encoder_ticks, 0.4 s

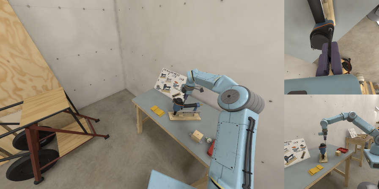R joints 10 48 36 67 -53 87 -113, 677 86 1086, -1 -1 -100, -92 -40 1, 4. Torso joints 584. Camera 20 214 1583, 73 27 -63, 34 -94 0
2158,2597,2461,2815,1441,3040,757,4,584

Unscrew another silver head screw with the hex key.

2182,2601,2502,2817,1413,3053,467,0,584
